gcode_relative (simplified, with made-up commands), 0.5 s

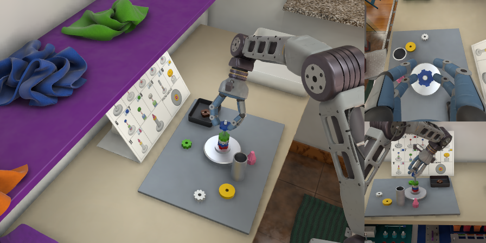R 693 -392 1009, 14 59 -79, 97 -24 0, 33, tips 18 -24 147, 18 24 147, -18 24 147, -18 -24 147. Base. Camera 669 422 1821, 14 -69 -71, -98 -19 -1

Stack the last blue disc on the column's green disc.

G91 G1 X-0.6 Y0.2 Z-36.1 A0.0 B0.0 C0.0 S32.8
